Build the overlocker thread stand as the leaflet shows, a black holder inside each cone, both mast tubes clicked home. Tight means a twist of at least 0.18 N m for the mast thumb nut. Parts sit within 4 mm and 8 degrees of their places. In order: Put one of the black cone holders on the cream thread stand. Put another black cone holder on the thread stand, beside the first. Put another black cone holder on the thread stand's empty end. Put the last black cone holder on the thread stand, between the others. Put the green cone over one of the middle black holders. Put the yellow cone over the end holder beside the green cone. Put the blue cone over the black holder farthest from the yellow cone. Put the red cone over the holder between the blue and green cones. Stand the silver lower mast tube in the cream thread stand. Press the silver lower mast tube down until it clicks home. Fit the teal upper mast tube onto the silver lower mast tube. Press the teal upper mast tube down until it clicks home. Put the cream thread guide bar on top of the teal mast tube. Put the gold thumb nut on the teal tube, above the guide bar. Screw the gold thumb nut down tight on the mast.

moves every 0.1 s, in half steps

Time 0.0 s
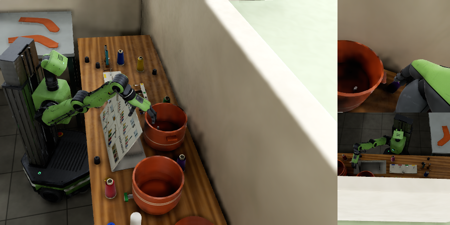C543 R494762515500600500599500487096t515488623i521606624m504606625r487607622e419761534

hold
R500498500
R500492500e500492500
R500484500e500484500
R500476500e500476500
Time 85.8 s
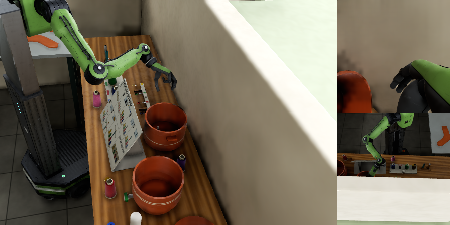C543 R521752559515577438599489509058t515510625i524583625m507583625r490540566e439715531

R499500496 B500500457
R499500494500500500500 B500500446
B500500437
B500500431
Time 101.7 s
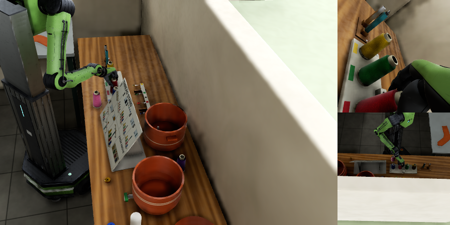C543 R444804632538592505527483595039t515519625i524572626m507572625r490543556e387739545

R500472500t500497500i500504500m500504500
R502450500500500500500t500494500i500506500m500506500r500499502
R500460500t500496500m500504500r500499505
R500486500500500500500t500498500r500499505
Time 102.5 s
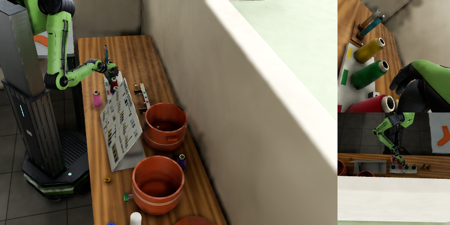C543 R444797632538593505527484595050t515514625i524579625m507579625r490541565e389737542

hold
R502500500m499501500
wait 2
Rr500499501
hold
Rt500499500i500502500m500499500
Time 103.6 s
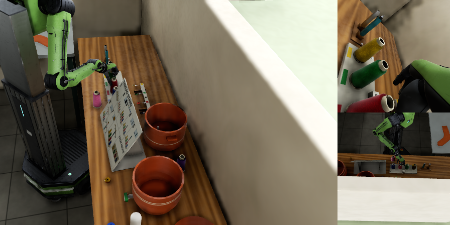C543 R445797632538592505527484595063t515495625i518600625m505546593r490540566e390737542

Rm501493476
Ri498504499m500499489
Rm500499494
hold
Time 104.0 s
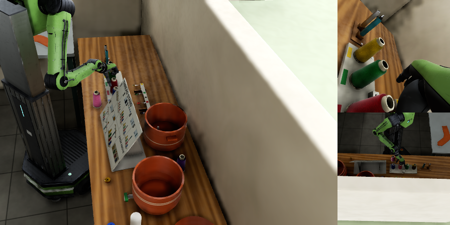C543 R445797632538592505527484595072t515488623i515606623m506543575r490540566e390737542

hold
R532488515498504498500t500513502i500492502m500500499
R564476531493508495500t500517502i500488502
R581478539489510496500t500514501i500488501
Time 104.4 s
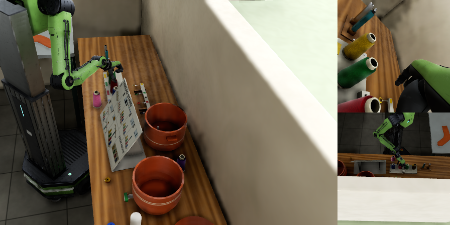C543 R453793635539592501530486594053t515502625i515596626m506543574r490540566e395739546

R585486542487514497500t500510500i500488500
R586484544487516499500t500510500i500489500
R582480543487516499500t500511500i500488500
R576478544485512499500t500510500i500489500
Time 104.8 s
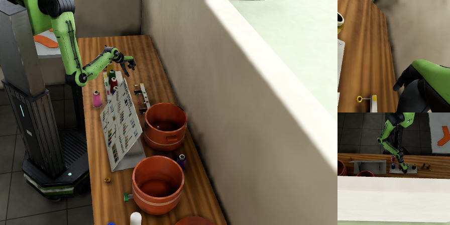C543 R471790644539591487541495591033t515514625i515581626m506543574r490540566e408746561

R567478540487508499500t500509500i500490500
R541486526492504500500t500501499i500497499r500500499
R514494507t501507498i501491498m500500498r500501498
Rt500500499i500499500m500501500r500501500
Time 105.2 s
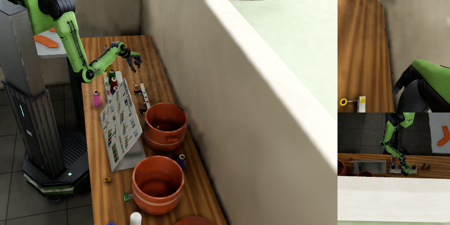C543 R479788649539590481543500590021t515522624i516571624m506543573r490540565e415748572

Rt500506500i500494500m500500499r501500500
Rt499499501i499501501m500500501r500500501
Rt500505500i500496500r500500499
Rt500498500i500502500r500500501
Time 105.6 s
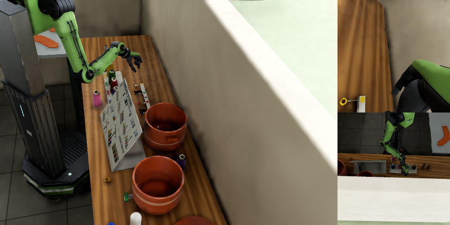C543 R479788649539590481543500590017t515524624i515570625m506543574r490541565e415747572

R500500500
Rr500500501
hold
hold
B500500503
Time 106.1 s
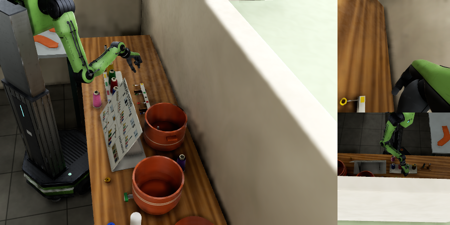C543 R479788649539590481543500590021t515521624i515572625m506543574r490540566e415747572

B500500512
B500500524
R500500502 B500500537
R501500504 B500500548
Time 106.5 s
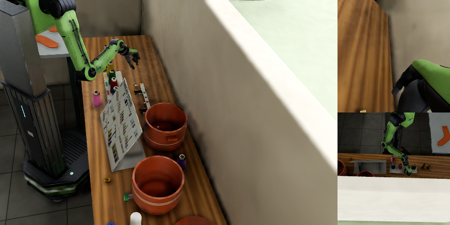C543 R474788660540590485535500594021t515521624i515572625m506543574r490540566e417747577

B500500557
R498500502 B500500564
B500500570
B500500574
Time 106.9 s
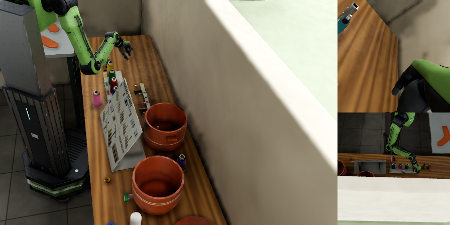C543 R460788684542590493516500599021t515521624i515572625m506543574r490540566e420748591

B500500576
B500500576
B500500573
B500500568
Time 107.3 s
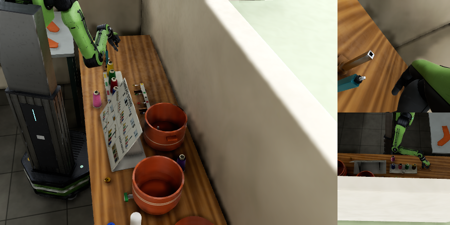C543 R438788708543590503493500600021t515521624i515572625m506543574r490540566e420748608

B500500561
B500500553
B500500543
R502500498 B500500532
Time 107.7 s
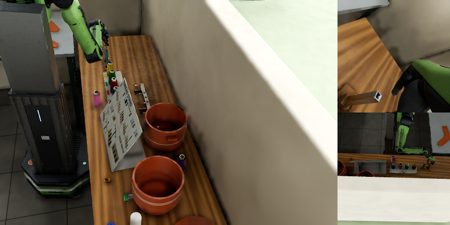C543 R421788720542590509478500598021t515521624i515572625m506543574r490540566e418748620

B500500520
B500500508
R502500498
hold
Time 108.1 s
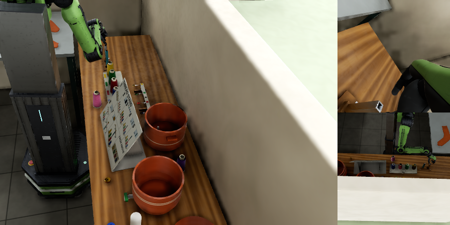C543 R418788722542590510475500597021t515521624i515572625m506543574r490540566e418747622

hold
hold
R500516498
R501532496
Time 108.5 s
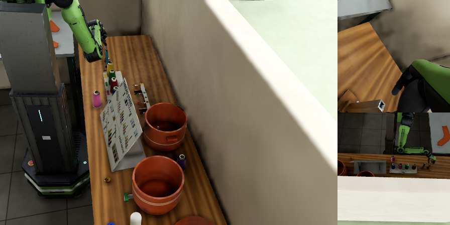C543 R418790721542590510475500597021t515521624i515572625m506543574r490540566e418748622

R501536496500498502500
R500534498t500504500i499497500
R500528500t500505500
R500522500i500496500
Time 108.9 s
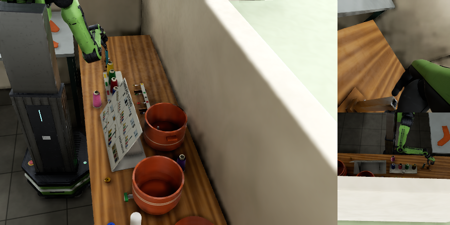C543 R419797721541591511474500597017t515525624i515570625m506543574r490540566e417748621

R500512500500500500500t500504500i500496500
Rt500503500i500496500
Rt500503500i500496500
Rt500503500i500496500
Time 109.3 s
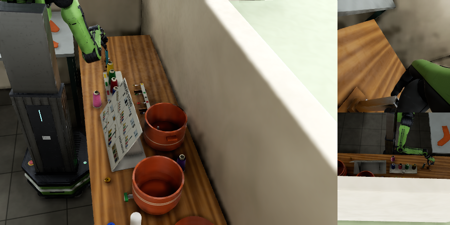C543 R419798721540591511474500597011t515529624i515565625m506543574r490540566e416748621

Rt500503500i500496500
Rt500503500i500495500
Rt500503500i501495500
Rt500504500i501495500
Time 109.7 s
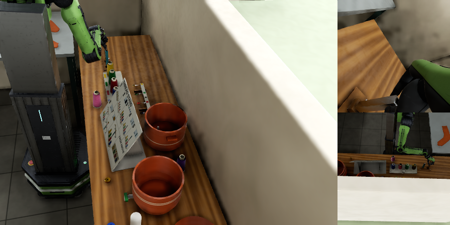C543 R419798721540591511474500597006t515531624i516561626m506543574r490540566e416748621

R498498500t500502499i500497499
R498490500t501507498i501493498m500500498r500500498
R498480500t501512496i502489496m500500497r500500497
R500474500i502489496m500500497r500500497
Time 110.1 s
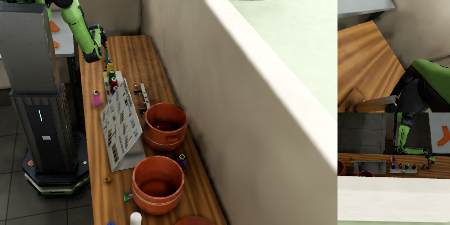C543 R418795721541591511474500597004t515532624i516559625m506544572r490540564e417748621

R500472500500500498500t501513497i502488496m500500497r500500497
R500474500m500500497r500500497
R502474498502502498500t501513496m500500497r500500497
R521466483505500497500m500500497r500500497
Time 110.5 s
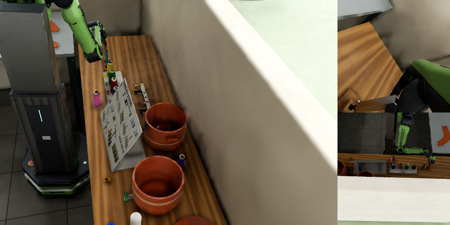C543 R419789721542590512475499597004t516533624i516560626m506544568r490541560e418747621

R542458466508498492500
R554466451510494490500m500500497r500501497
R560478437510488491500
R551486427507482494500m500500497
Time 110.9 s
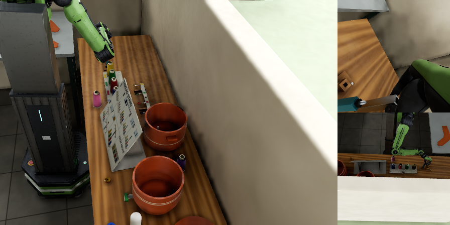C543 R431782709547586521468494595004t515533624i516560626m506544565r490541557e436737609

R538488422502476498500m500501498r500501499
R521494419492474502500
R505502423487476505500
R500504453489486505500
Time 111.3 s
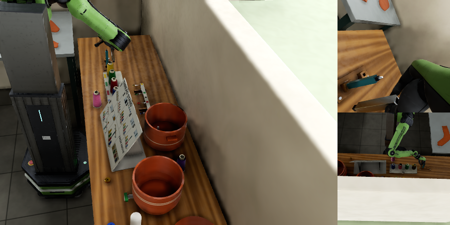C543 R434781693541588524452498588004t515533624i516560626m506545563r490542556e458711601

R500502484
hold
hold
hold
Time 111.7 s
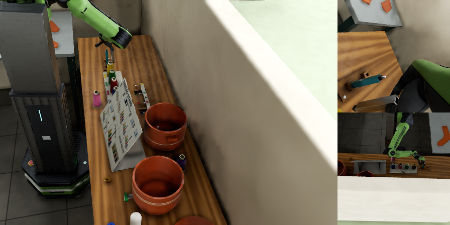C543 R434782692540588524451499587004t515533624i516560626m506545563r490542556e461708602

B500500491
B500500475
B500500456
B500500443
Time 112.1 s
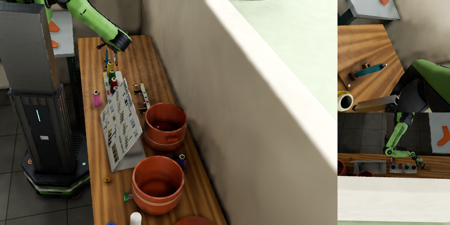C543 R442782684543588519460499592004t515533624i516560626m506545563r490542556e460708594

R502500498t502512497r500501499 B500500437
B500500436
B500500440
B500500449
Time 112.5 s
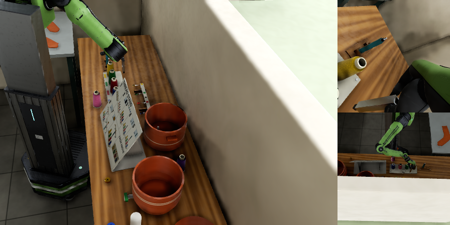C543 R456782664545588511478499597004t516533624i516560626m506545563r490543555e457708572

B500500464
B500500482
R498500502
hold
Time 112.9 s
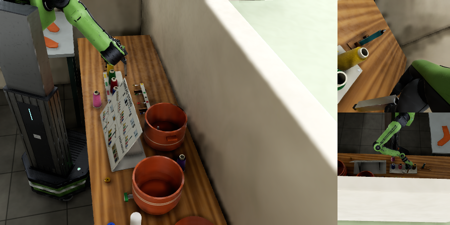C543 R459782659546588509483499598004t516533624i516560626m506545563r490543555e454708565

hold
hold
hold
R490506476495496503500
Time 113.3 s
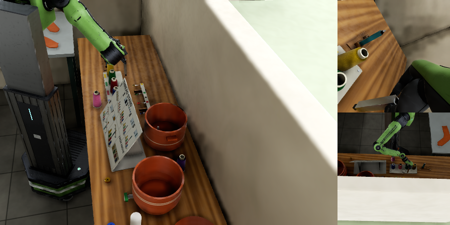C543 R459782658546589509482499598004t516533624i516560626m506545563r490543555e454708565

R482516455490490509500
R480526449490488509500
R485530454491490506500
R493518471
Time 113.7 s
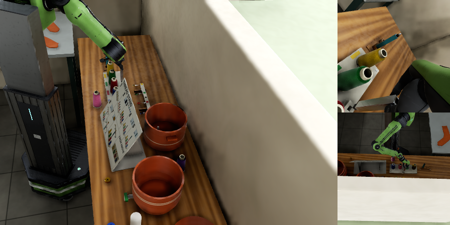C543 R455788648541591506475505597004t516533624i516560626m506545563r490543555e457702563

R498506490
hold
hold
R502502500500504502500
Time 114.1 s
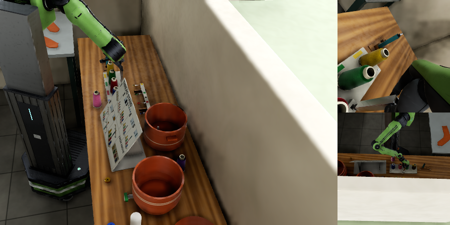C543 R455788648540591505475505597004t516533624i516560626m506545563r490543555e456701562

R504506499503508505500
R502508500
R500508500
R500506500
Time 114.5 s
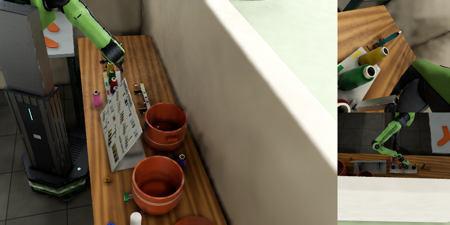C543 R455790648538592506478503597004t516533624i516560626m506545563r490543555e455703561

R500504498
R500504498500500500500
R500504500
R500504500
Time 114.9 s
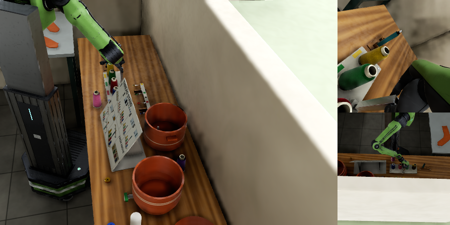C543 R455790647539592506478503598004t516533624i516560626m506545563r490543555e454704561

R500504500502500500500
R500506500
R500508498
R499508496
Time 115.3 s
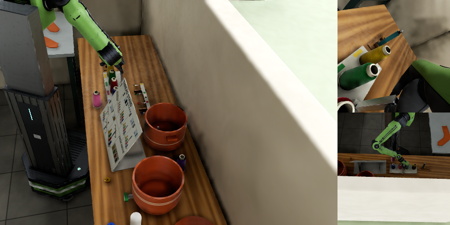C543 R455792647539592507478502598004t516533624i516560626m506545563r490543555e452706560

R499508494502498502500
R499506496
R500504498500500500500
hold
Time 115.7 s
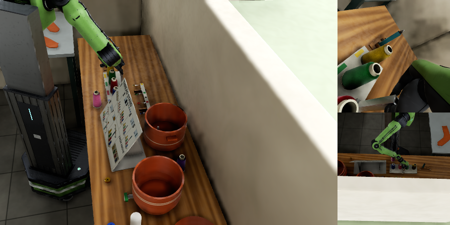C543 R455793646538592508477501597004t516533624i516560626m506545563r490543555e451707559

hold
R500502498
R500506498t502509497i501491497
Rt500503499i500497499
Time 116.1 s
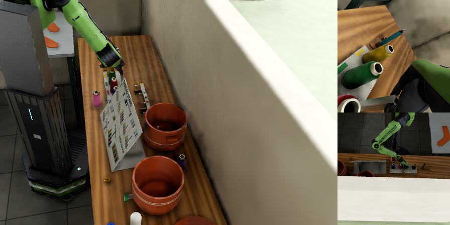C543 R455794646538592508478501597005t517533624i516560626m506545563r490543555e450707559

R498502500t500499500i500501500
R498500500500500500500t499498500i500502500
R500496500t500497500i500503500
R500484500498496500500t500496500i500504500
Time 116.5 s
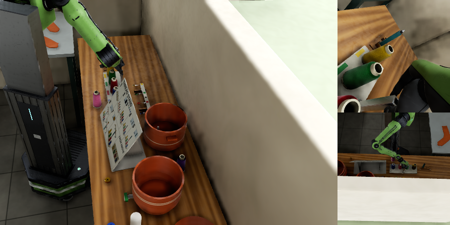C543 R455794646538592508477501597009t516530624i516563626m506545563r490543555e450707559

R500472502494494501500t499494500i499506500m500498503r500498504
R500468502492500502500t499496500m500499508r500497506
R500468502490508502500m500498507r500498508
R500474500492512500500m500500505
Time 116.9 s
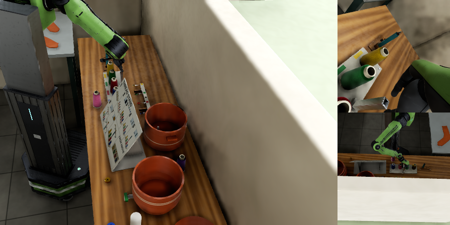C543 R455788646537593503478506597016t515525624i515568626m506543570r490540562e459698564

R498482502496512499500m500501504r500500504
R500490500
hold
R500500500500500500500m500500501r500500501
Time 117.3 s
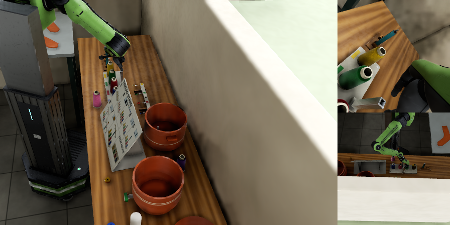C543 R455785646537593498483509598016t515525624i515569626m506544573r490540565e461696565

hold
hold
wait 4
Rt504502500i500503500m500500502
Rt527513498i500519500m499500514r500499507
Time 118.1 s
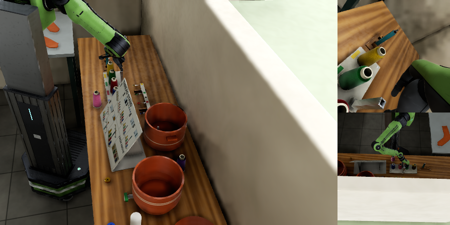C543 R455785646537593499483508598016t516525625i515569626m507543574r490540566e461696565

Rt546534485i502546492m497529546r499506531
Rt545551469i508562478m495581543r495547552
Rt519558458i508547476m499600511r494598526
Rt495547463i508522484m501572484r494588500
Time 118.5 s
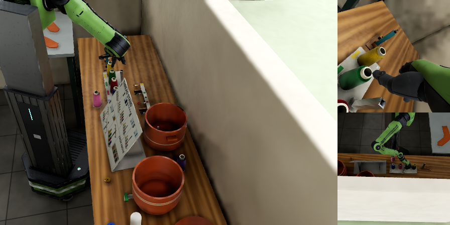C543 R455785646537593499483508598034t571577595i522633608m502619624r487591621e461696565

Rt490525479i505507493m502530483r496548482
Rt491509494i503506494m501510492r499513490
Rt493504499i501505495m500506494r499507493
R500494498r499506494e502494502
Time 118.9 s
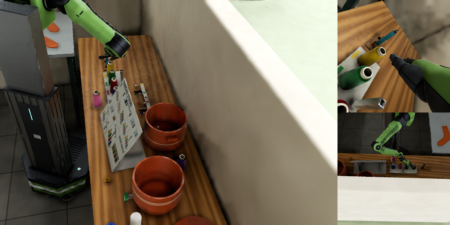C543 R455785646537593499483508598029t559603574i527642598m504651605r483641602e461696565

R500482498e500480500
R500466500m500501499e500468500
R500458500e500458500
R500460498t501499501e500462498
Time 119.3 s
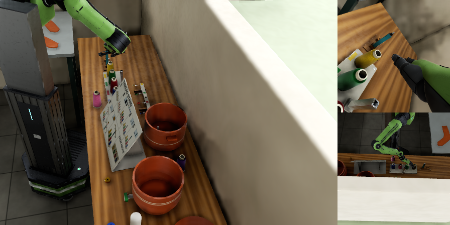C543 R455778646537593498483508598029t556604574i527643597m504653602r482645598e461690565

R500472498t501499501e500474500
hold
Rt499500500
hold
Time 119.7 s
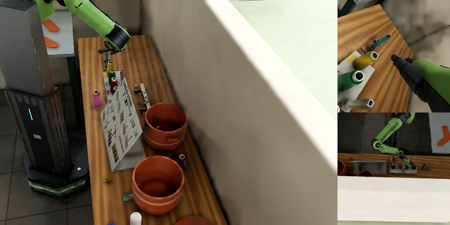C543 R455775646537593498483509598030t557603575i527643597m504653602r482645598e461686565

hold
hold
R502522510511502504500
R506544519520506508500
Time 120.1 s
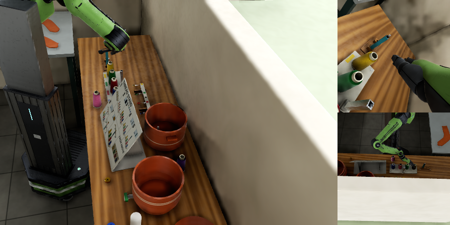C543 R455777647536593501484505598030t556604574i527643597m504653602r482645598e458689563

R509554521525508513500
R509554521528506516500
R506552519528508516500
R504548516528508516500
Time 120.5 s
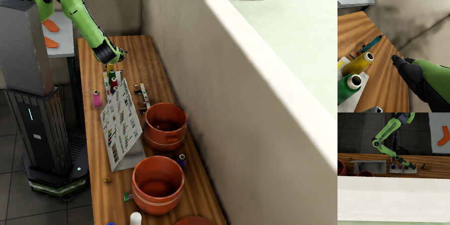C543 R457789652527595518490484598030t556603574i527643597m504653602r482645598e445705559

R501544512529508518500
R498540509527510520500
R495538505525510521500
R494538501525510519500
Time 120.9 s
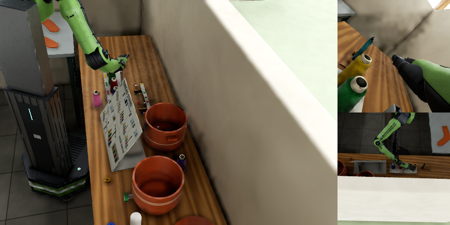C543 R456798654515592537501463593030t556603574i527643597m504653602r482645598e435715561

R493542497525512519500
R493542497520512518500
R495528497513508511500
hold
